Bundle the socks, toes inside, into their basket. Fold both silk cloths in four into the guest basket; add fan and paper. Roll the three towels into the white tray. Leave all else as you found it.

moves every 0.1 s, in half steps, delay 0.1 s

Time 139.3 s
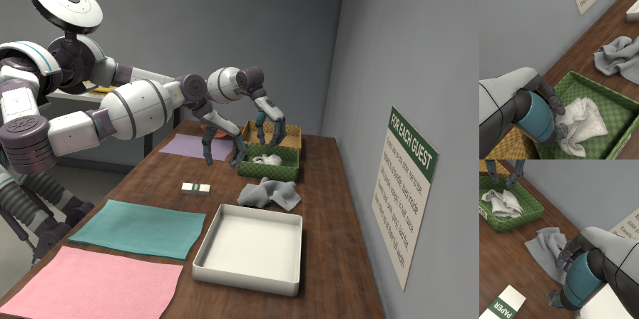C521 R499623575500600500599500517050t521523653i530593654m506593654e383599506 L542630655500600501413499550015t522462653i530428655m506426655e455610754

L520508480500508500500t499496500
L519508478500508500500t500496500
L515512483t500496500
L511514489t500498500
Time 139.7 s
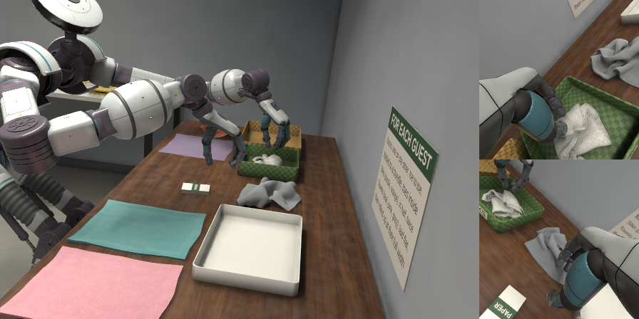C521 R499623575500600500599500517050t521523653i530593654m506593654e383599506 L546631651499600500416499554008t521458653i530430655m506430655e456610750

L508514491t500496499i500504498m500502499
L508514491t500499500i500500499m499500500
L508514491t500499500i500501500m500501500
L510514493t501495499i500502500m500501500
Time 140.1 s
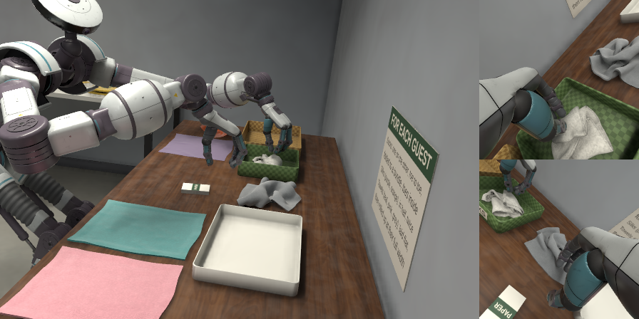C521 R499623575500600500599500517050t521523653i530593654m506593654e383599506 L548634649500600500416500555003t522455653i530432654m506431654e456611747

L508514491t501489497i500507498m501504499
L507514492t500500501i500499500m500499500
L505508494i500496501
hold
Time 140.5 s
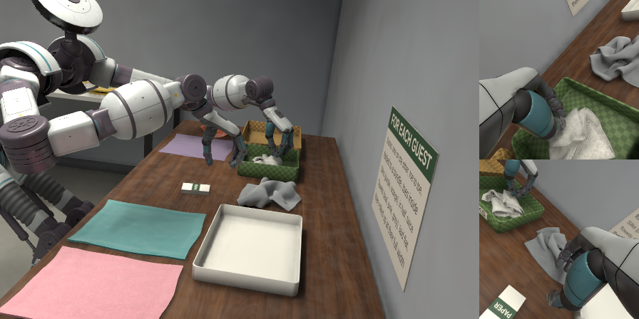C521 R499623575500600500599500517050t521523653i530593654m506593654e383599506 L550637647500600500416500555000t522451652i530433654m506432654e457612745

hold
hold
hold
L500504500
L500508500
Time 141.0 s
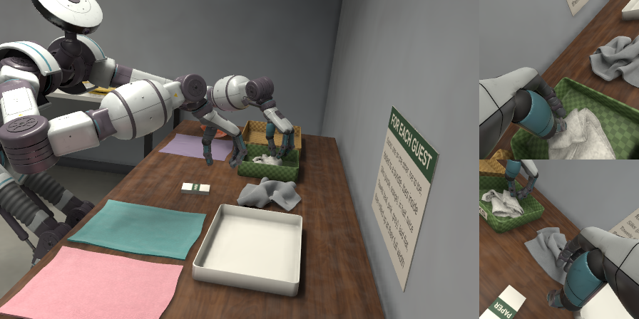C521 R499623575500600500599500517050t521523653i530593654m506593654e383599506 L550637647500600500416500555004t521454654i530430655m506430654e457612745

L498510501
L498510501
L500510500
L500510500
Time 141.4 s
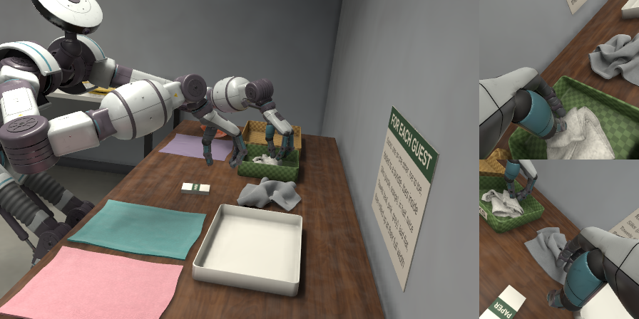C521 R499623575500600500599500517050t521523653i530593654m506593654e383599506 L550639647500600500416500555004t521454654i530430655m506430654e456613745

L500510500
L500510500e500500503
L500510500e500500503
L498510501e498500507
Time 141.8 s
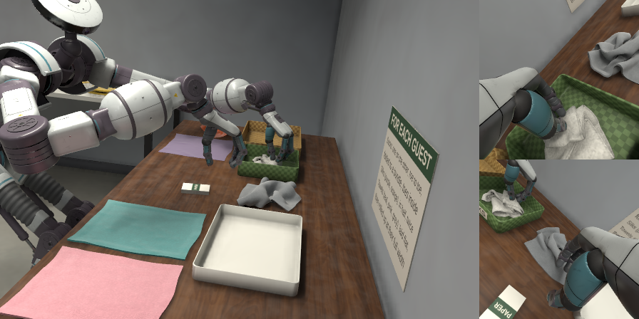C521 R499623575500600500599500517050t521523653i530593654m506593654e383599506 L550641647500600500416500555004t521454654i530430655m506430654e456614745

L494508502e498504507
L492504503
L492502506
L492502506
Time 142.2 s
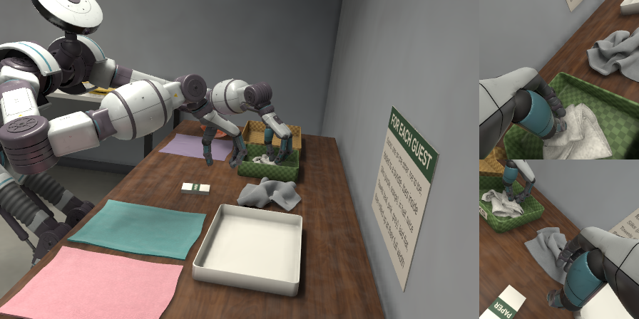C521 R499623575500600500599500517050t521523653i530593654m506593654e383599506 L549642647500600500416500555004t521454654i530430655m506430654e456615747

L492502506
L492502506
L492502506
L491502504
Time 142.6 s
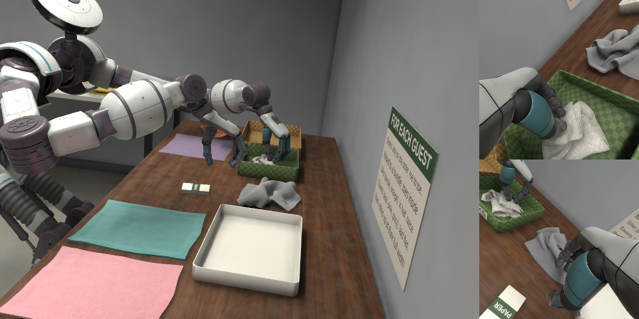C521 R499623575500600500599500517050t521523653i530593654m506593654e383599506 L547643649500600500416500555004t521454654i530430655m506430654e455615748

L491502504
L492502506
L492500506
L492500506
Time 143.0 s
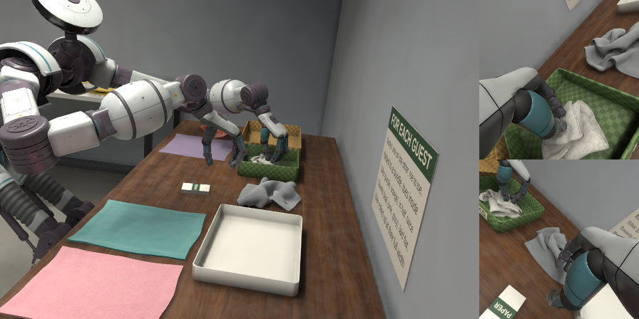C521 R499623575500600500599500517050t521523653i530593654m506593654e383599506 L545643650500600500416500555004t521454654i530430655m506430654e454616750

L492500506
L492502506
L492502506
L491502504
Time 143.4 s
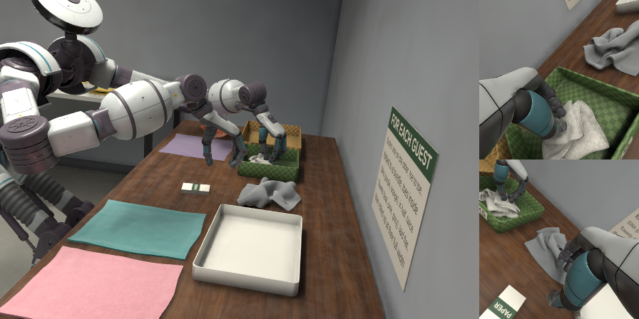C521 R499623575500600500599500517050t521523653i530593654m506593654e383599506 L543643651500600500416500555004t521454654i530430655m506430654e453617753

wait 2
Lt500500499
hold
L500498500t500501499i500499500m500499500
L500494500t500505500i500495500m500495500
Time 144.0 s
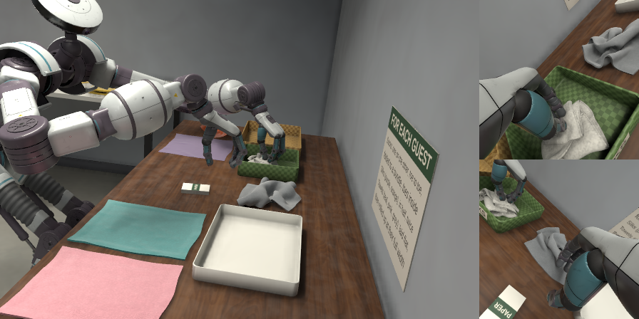C521 R499623575500600500599500517050t521523653i530593654m506593654e383599506 L543643651500600500416500555004t522454653i530430655m506430654e453617753

L500488500t500508501i500492500m500492500
L500486500t500511501i500490500m500490500
L500486500t500512500i500489500m500489500
L500486500t500511500i500489500m500489500
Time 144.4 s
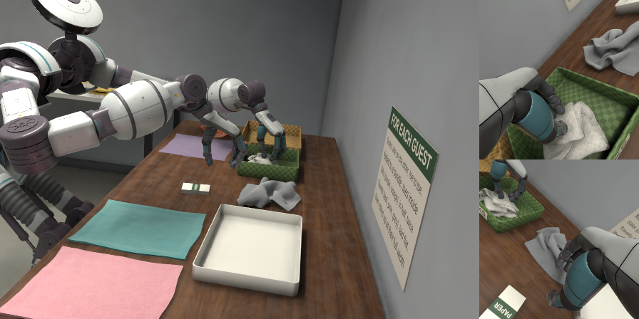C521 R499623575500600500599500517050t521523653i530593654m506593654e383599506 L543641651500600500416500555021t521463653i530421655m506421654e453616753

L500484500500502500500t500508500
L502486499500514500500
L506488498500526500500
L508490497500532500500
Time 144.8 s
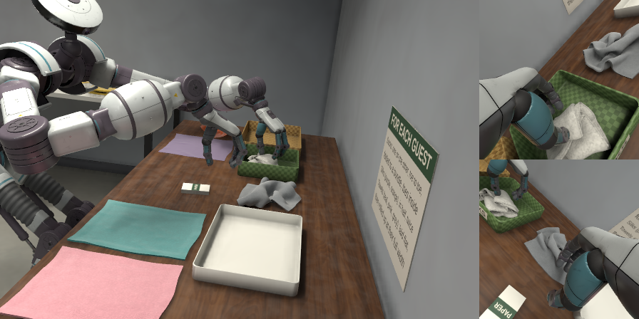C521 R499623575500600500599500517050t521523653i530593654m506593654e383599506 L543638651500600500420500560040t521472653i530412655m506412654e454614752

L506490498500532500500e505484496
L505490496500532500500
L506490498498532501500
L506492498498532501500
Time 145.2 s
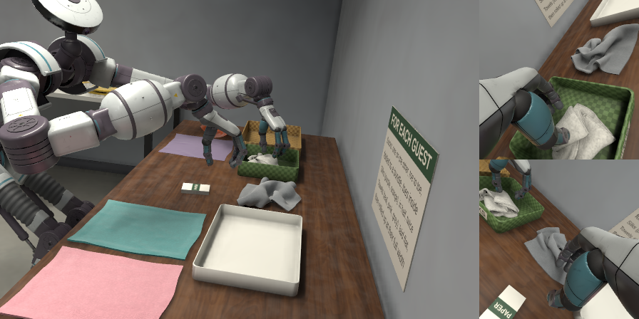C521 R499623575500600500599500517050t521523653i530593654m506593654e383599506 L544636650500600501436500577040t521472653i530412655m506412654e455612750

L507490500500532500500
L506488498500532500500
L506488495500534500500
L505492496500532500500
